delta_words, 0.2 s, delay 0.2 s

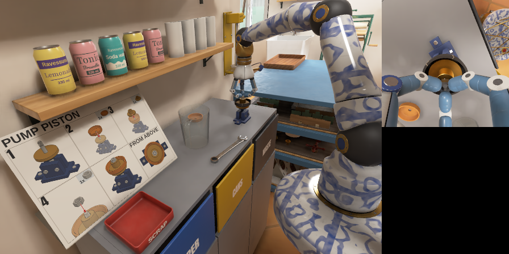R 204 370 931, 0 100 1, -11 1 -99, 12, tips 0 -14 131, 12 6 132, -12 7 131. Base. Camera 485, -4 48 88, 100 8 0

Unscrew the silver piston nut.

R down 2 tipaway 0 open 8t500497500i504503500m496502500 B500500500
